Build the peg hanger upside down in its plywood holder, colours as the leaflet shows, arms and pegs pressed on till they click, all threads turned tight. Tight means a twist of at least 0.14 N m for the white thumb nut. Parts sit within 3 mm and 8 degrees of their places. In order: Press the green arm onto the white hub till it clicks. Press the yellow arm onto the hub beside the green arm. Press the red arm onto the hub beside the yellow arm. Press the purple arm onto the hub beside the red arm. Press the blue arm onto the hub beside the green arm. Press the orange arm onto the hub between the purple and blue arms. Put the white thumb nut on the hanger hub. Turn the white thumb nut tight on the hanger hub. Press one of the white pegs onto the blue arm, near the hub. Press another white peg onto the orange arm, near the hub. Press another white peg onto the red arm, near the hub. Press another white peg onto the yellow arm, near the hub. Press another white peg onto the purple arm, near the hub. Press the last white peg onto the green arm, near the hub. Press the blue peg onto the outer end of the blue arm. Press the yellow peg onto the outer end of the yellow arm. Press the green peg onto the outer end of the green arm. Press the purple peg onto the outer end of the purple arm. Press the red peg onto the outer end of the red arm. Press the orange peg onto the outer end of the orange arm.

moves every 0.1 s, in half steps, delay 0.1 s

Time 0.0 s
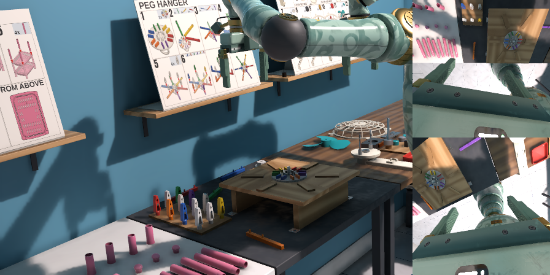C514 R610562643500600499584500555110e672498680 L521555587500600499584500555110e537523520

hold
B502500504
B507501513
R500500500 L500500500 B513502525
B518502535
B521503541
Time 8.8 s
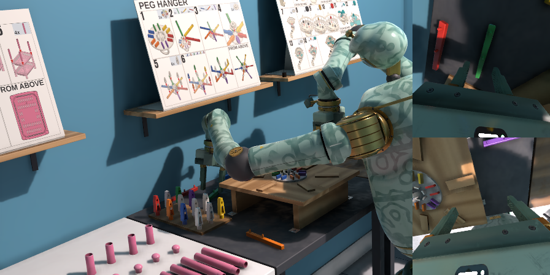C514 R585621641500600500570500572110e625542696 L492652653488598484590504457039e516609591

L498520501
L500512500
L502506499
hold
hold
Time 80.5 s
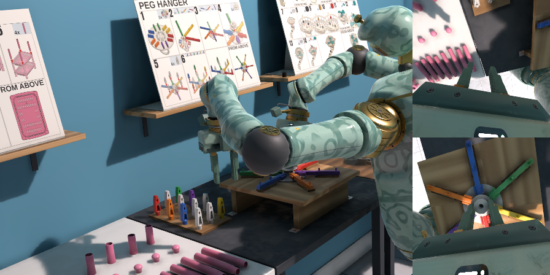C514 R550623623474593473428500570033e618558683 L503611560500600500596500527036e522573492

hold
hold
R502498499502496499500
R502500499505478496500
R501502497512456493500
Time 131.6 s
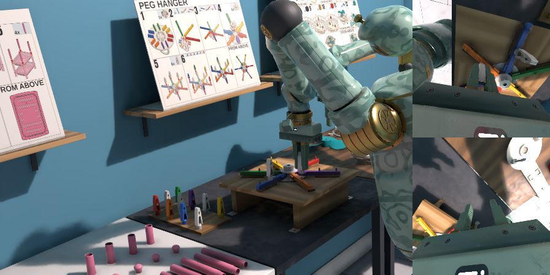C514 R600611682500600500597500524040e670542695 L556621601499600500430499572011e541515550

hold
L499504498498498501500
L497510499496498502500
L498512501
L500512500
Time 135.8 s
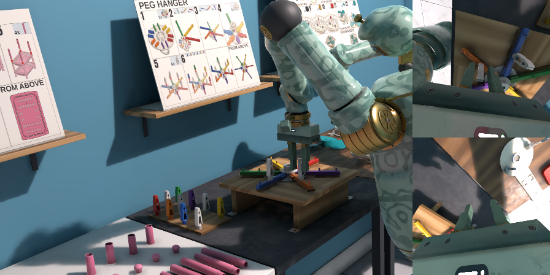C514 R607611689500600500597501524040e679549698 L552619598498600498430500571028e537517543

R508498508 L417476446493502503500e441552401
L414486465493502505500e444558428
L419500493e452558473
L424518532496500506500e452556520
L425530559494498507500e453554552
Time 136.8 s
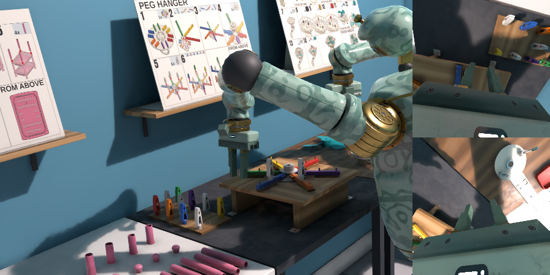C514 R609611691500600500597500524040e680549698 L507626605491599489430501572028e515544546

L415538557498500505500e483558559
L428534545500500504500e484558550
L446530531e493542535
L473516518e497522519
L494504507
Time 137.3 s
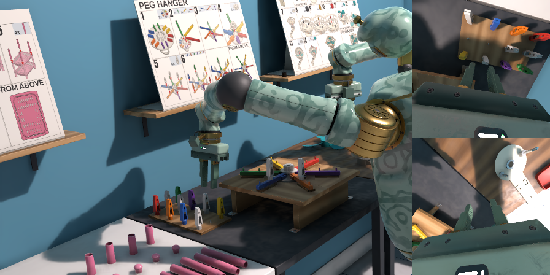C514 R609611691500600500597500524040e680549698 L488635617488599487430501571028e513555558

hold
hold
L497522499
L495546498
L494560496499500503500
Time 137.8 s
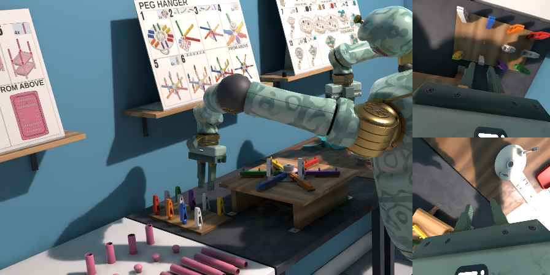C514 R609611691500600500597500524040e680550698 L488639617488598488430500572028e512558559

L494558496
L496542495e493532499
L498526496501500502500e493528494
L499512498e497514497
Le498506501
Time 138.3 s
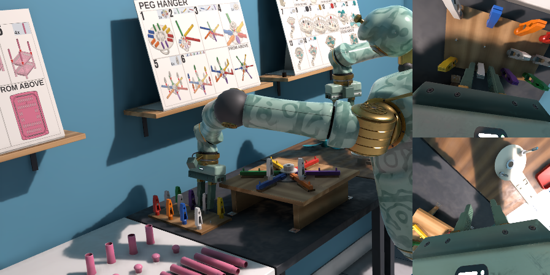C514 R609611691500600500597500524040e680549698 L487651616486598487430499572028e511566559

hold
hold
L501498497500500500472
hold
hold
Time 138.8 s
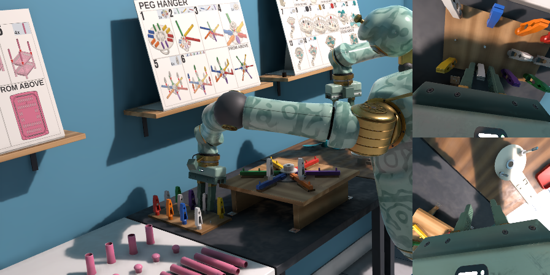C514 R609611691500600500597500524040e680549698 L487651616486598488430499572023e510566559

hold
L502494499
L506474498
L511448495499500503500
L527422491497502503500
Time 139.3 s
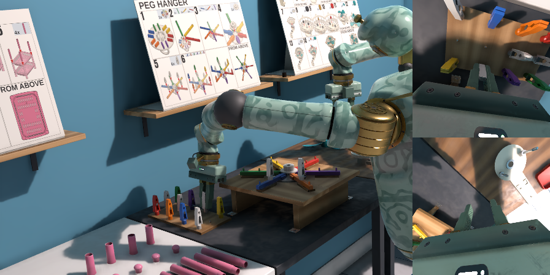C514 R609611691500600500597500524040e680549698 L487647616486598487430499572011e511562557

L545408488495500504500
L560410492494500502500
L573420504
L588438518
L598456528
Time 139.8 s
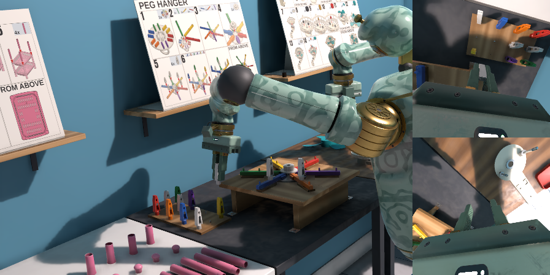C514 R609611691500600500597500524040e680549698 L502625616483597485431499572011e516546556

L606470536
L608480540501500497500
L608484540503500497500
L608488540503500497500
L608492540503498497500
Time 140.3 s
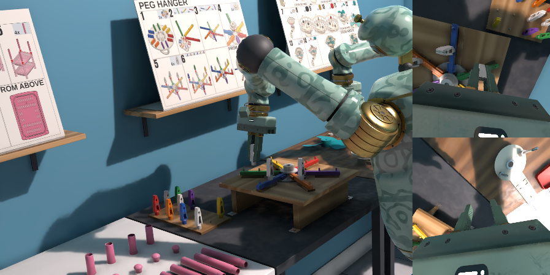C514 R609611691500600500597500524040e680549698 L530618626484598486431499572011e533530571

L608496540502498495500
L611502536502500495500
L606508531
L592510524501500497500
L570510516
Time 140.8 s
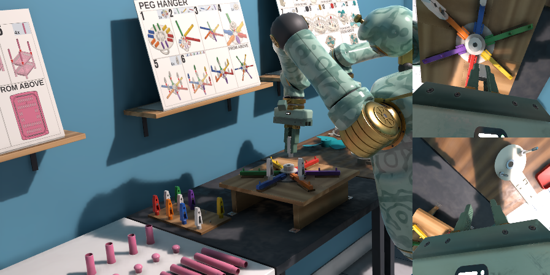C514 R609611691500600500597500524040e680549698 L558619636486598487430500571011e556523585

L539506510
L514502503501500497500
L502500499
hold
L500500500
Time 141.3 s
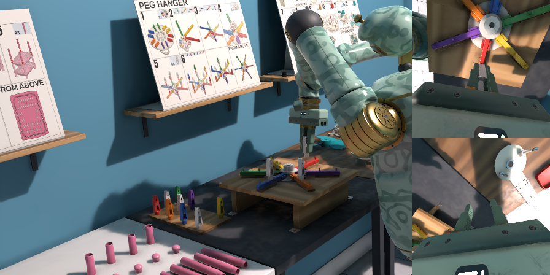C514 R609611691500600500597500524040e680549698 L565620638488598488430500571011e560523587

L500508500499502503500
L497516499500502504500
L500516500
L502514499
L499514498
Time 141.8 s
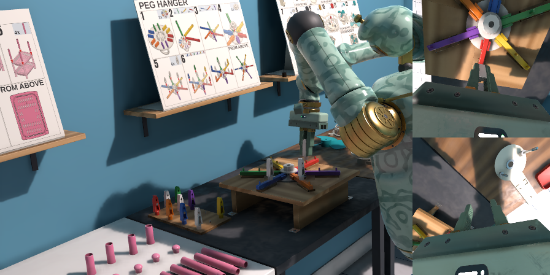C514 R609611691500600500597500524040e680549698 L565623638486598487431499572011e561524588

L500516500
L500522500
L500524500
L500514500
L500506500
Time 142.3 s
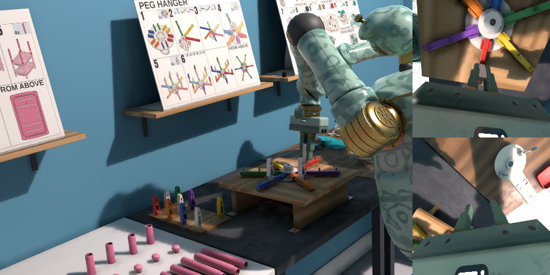C514 R609611691500600500597500524040e680549698 L565625638485598488431499572011e561525590

L500498500
L502490499
L502488499
hold
hold
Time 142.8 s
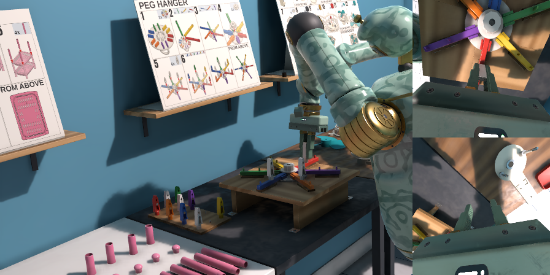C514 R609611691500600500597500524040e680549698 L565624638486598488431499572011e561524589

hold
L502504499
L502510499
hold
hold
L500500500500500500517
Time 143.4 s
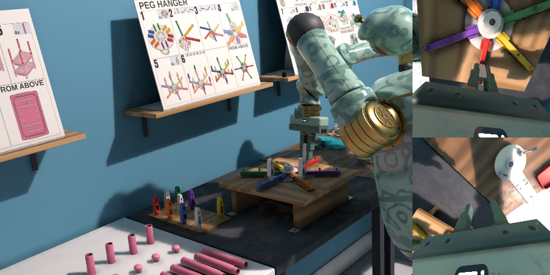C514 R609611691500600500597500524040e680549698 L565625638485598488431499572011e561525590

hold
hold
L501500497
L501498497
L498484496
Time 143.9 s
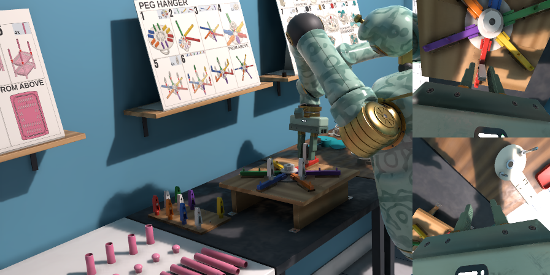C514 R609611691500600500597500524040e680549698 L565625638485598488431499572028e561525590

L493470494
L479466481499500503500
L462468466
L443466452499500503500e461478447
L429466443498500505500e447482435
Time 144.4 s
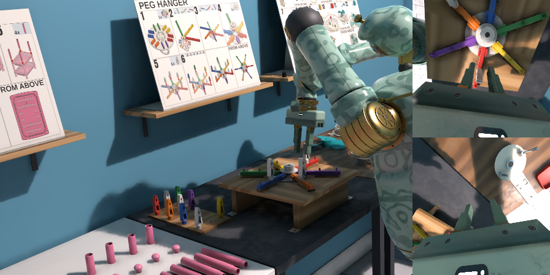C514 R609611691500600500597500524040e680549698 L559618633484598487431498572028e556519580

L418470443499500507500e443490435
L413480452499500507500e447498440
L408500471501498508500e447514461
L403518491502498510500e447528483
L400532505503498512500e452536499
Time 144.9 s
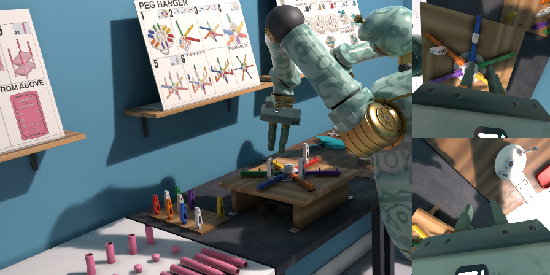C514 R609611691500600500597500524040e680549698 L536614621479597487430494572028e540521567

L402538510503498512500e447548503
L400532505503500512500e448546496
L395526498503500512500e448546485
L396524496505498511500e447552481
L396528496505498511500e450554480
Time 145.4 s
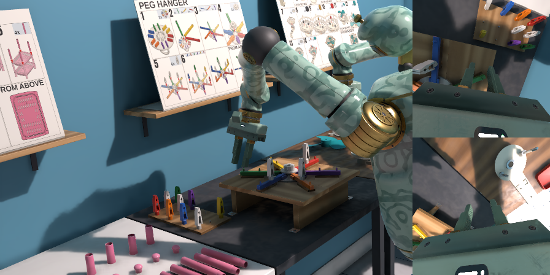C514 R609611691500600500597500524040e680549698 L508622622470595489431486571028e526534564

L396530500503500512500e453562485
L398532504503500512500e451576486
L397536502503500512500e453582487
L400536500504500509500e464578491
L418530500503500507500e476562495
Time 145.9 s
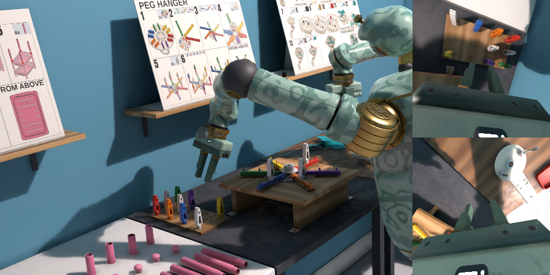C514 R609611691500600500597500524040e680549698 L483630622462592491432479570028e516550561

L442522501e486546502
L470512500
L489504500
L498498501503500501500
hold
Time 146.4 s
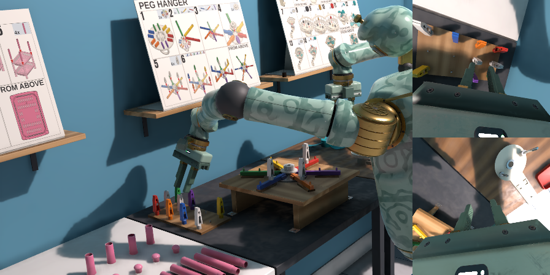C514 R609611691500600500597500524040e680549698 L469636621459591492433476570028e512560560

L502502499500500500511
L501512497497500497500
L500524496494500496500
L500536494492500492500
L497542493490500491500
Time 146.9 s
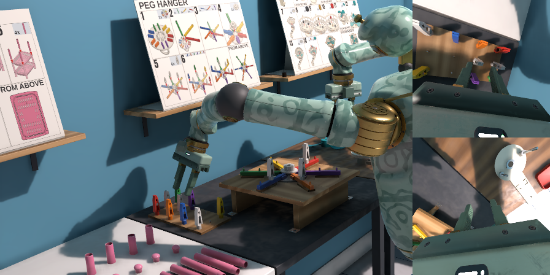C514 R609611691500600500597500524040e680549698 L470639621462592489432480571039e512563562

L496542495489500489500
L498538496486500488500
L498528496486500486500
L498518496486500488500
L499508498492500492500
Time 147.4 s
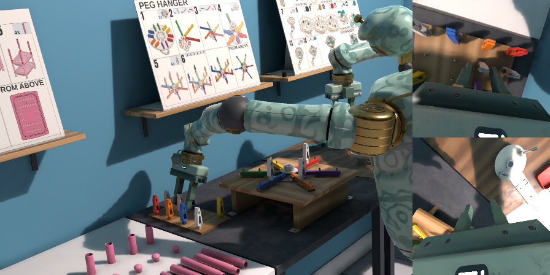C514 R609611691500600500597500524040e680549698 L468649620472593478430496572039e514573571

hold
hold
L499498498500500500461
hold
hold
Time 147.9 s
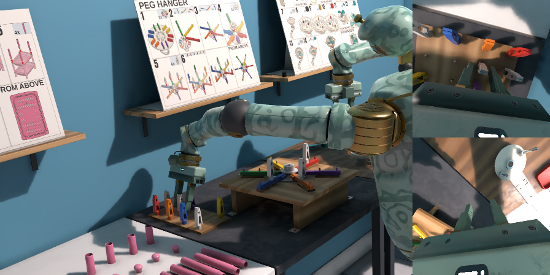C514 R609611691500600500597500524040e680549698 L468650619475594475430500572011e514574572

hold
L502496499501500502500
L505482496
L509466490502502504500
L528454473503502512500
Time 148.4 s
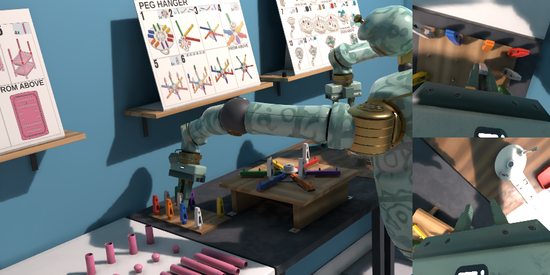C514 R609611691500600500597500524040e680549698 L469647619473593476431498572011e513570569

L551448461503504518500
L571440477501502513500e505424459
L581434503e519430494
L586434525497498497500
L591438536495498493500
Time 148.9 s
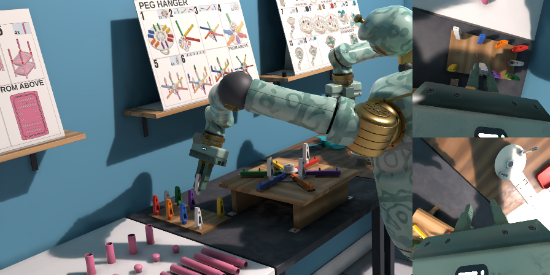C514 R609611691500600500597500524040e680549698 L488631617465591479432491573011e515551562

L593446537495498493500
L598454537496498495500
L603464539498500494500
L605472543500500494500
L605482549499498492500
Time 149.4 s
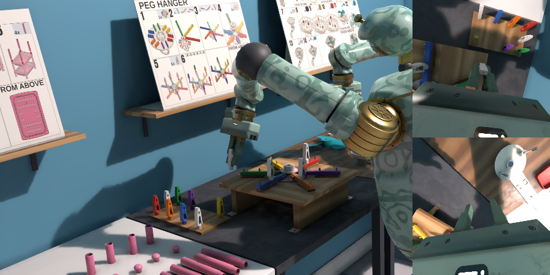C514 R609611691500600500597500524040e680549698 L514619627469592476431496573011e530536575

L604490552499498492500
L603500554501500493500
L599504554501500493500
L583506548
L563506537502500495500
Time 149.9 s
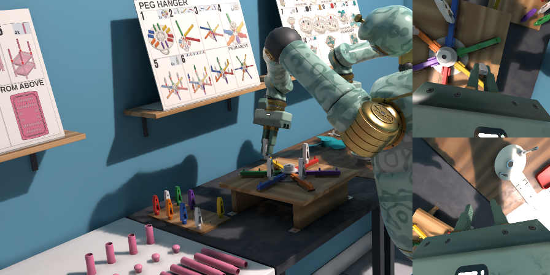C514 R609611691500600500597500524040e680549698 L540619642474593475430500572011e550533591

L536504518
L510500504
hold
hold
L502506499499498503500
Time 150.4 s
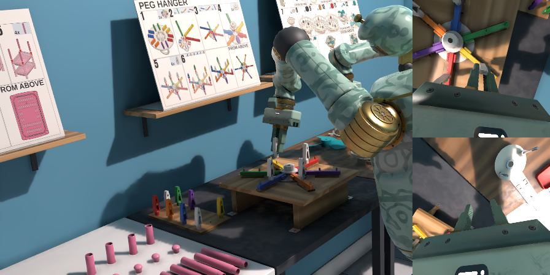C514 R609611691500600500597500524040e680549698 L544620644476594476430500572011e552533593

L504512498
L502512499501498502500
L499514498
L501516497
L502516499
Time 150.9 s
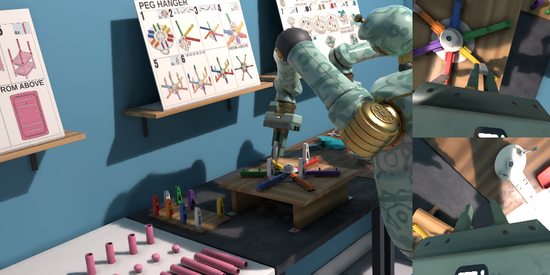C514 R609611691500600500597500524040e680549698 L544623644474594476429499571011e554534595

L502520499
L502524499
L502518499
L502506499
L502496499
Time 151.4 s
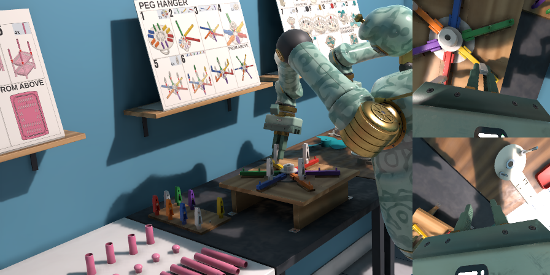C514 R609611691500600500597500524040e680549698 L544625644474593476429499571011e554535596

L502488499
L502488499
hold
hold
hold
L500504500
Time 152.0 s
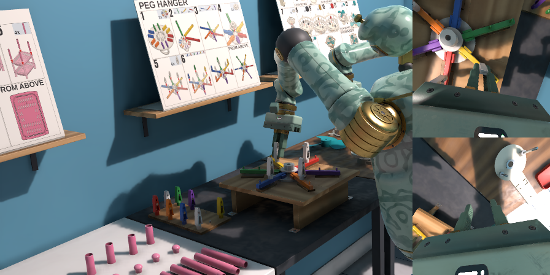C514 R609611691500600500597500524040e680549698 L544623644475594476429499571011e554534595

L500508500
L500506500
L502502499
hold
hold
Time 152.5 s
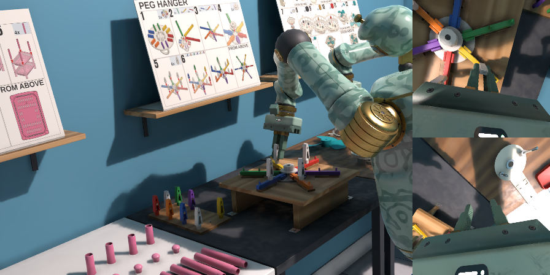C514 R609611691500600500597500524040e680549698 L544625644475594476429499571011e554535595

L500500500500500500517
hold
hold
hold
L501496497
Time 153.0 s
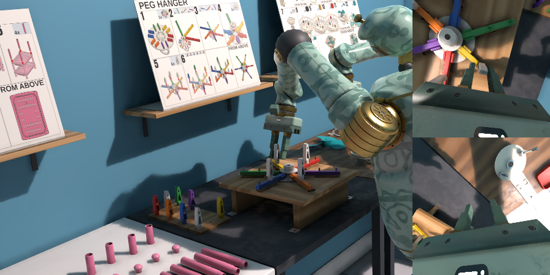C514 R609611691500600500597500524040e680549698 L544625644475594476429499571028e554535595

L498482496
L494470492
L481464480
L466464466e468478459
L451462451501500497500e452476442
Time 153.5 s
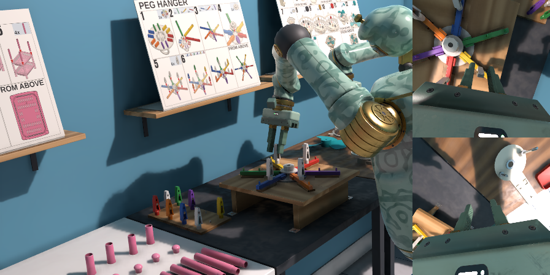C514 R609611691500600500597500524040e680549698 L540618640475594476429499571028e551530589

L439462441e447476431
L431466433501500497500e441482421
L428474432503500497500e430498416
L431498438506500493500e424516417
L433524443509500490500
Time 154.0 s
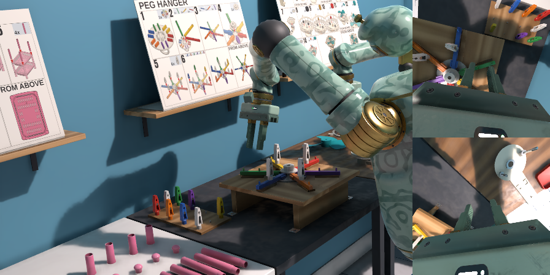C514 R609611691500600500597500524040e680549698 L522611623479596480430499571028e533528567

L435544447511500489500
L435550447511500489500e430558421
L431544444511500489500e434566415
L425538440512500488500e446566408
L427536439512500488500e457568414
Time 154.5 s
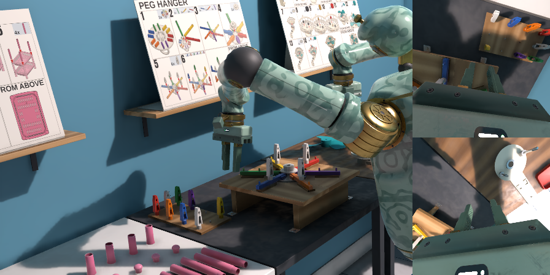C514 R609611691500600500597500524040e680549698 L503623608490599490430500571028e516543545

L428540441511500489500e464578420
L426542442511500489500e474574428
L429540443511500489500e486558436
Re500500500 L442532450e491552454
L457524464504500498500e496538469
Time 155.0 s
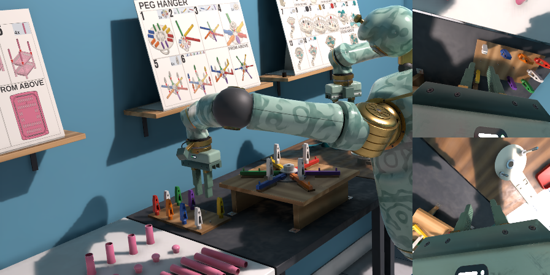C514 R609611691500600500597500524040e680549698 L484634592500600499430500571028e510561526

L477512481e498518486
L493502494
hold
hold
L503522501
L504546500
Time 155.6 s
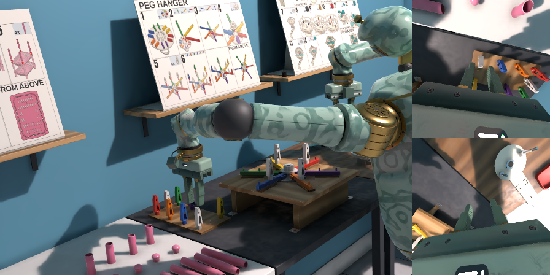C514 R609611691500600500597500524040e680549698 L481636590500600500430500571028e510564524

L503556501498500501500
L503554501499500503500
L503542501499500503500
L503526501
L501512502
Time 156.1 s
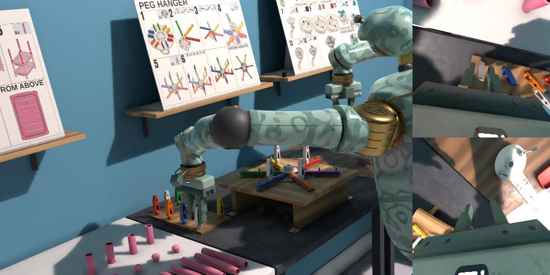C514 R609611691500600500597500524040e680549698 L482650590499600499430500572028e508569527

hold
hold
hold
L501498497500500500472
hold
hold
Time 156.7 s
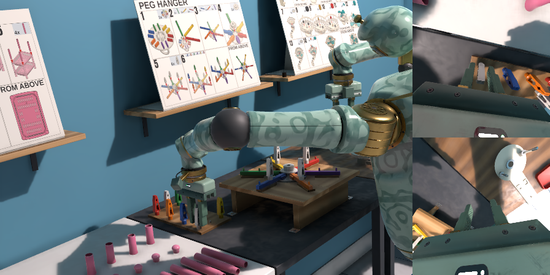C514 R609611691500600500597500524040e680549698 L482651590499600499430500572011e508570527

hold
L504490500
L509474501
L528458499498500501500
L560446499
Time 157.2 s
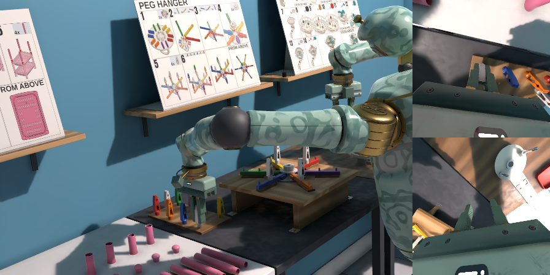C514 R609611691500600500597500524040e680549698 L483647590499600499430500571011e509567526

L582442498
L592440498497500499500
L595442499
L598442500
L599444504e513454505
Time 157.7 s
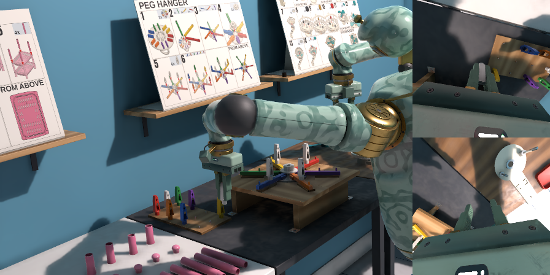C514 R609611691500600500597500524040e680549698 L506631591498600498430500571011e512558521

L603448507e524420522
L605454512e541388541
L604458521
L598466537
L587474557501498497500
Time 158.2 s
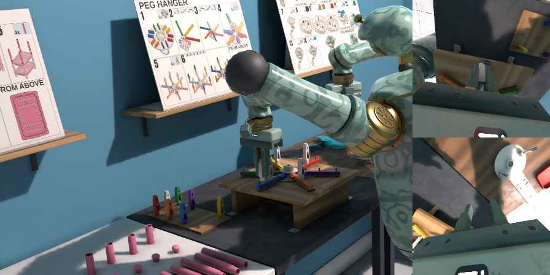C514 R609611691500600500597500524040e680549698 L533618595498600498430500571011e524531534

L580486573503498497500
L580496577506500498500
L587506568
L598514548
L597518529
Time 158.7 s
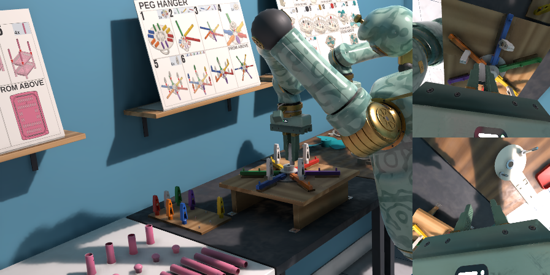C514 R609611691500600500597500524040e680549698 L556617613499600499430500571011e543517560

L581514518
L554510510
L526504504501500497500
hold
hold
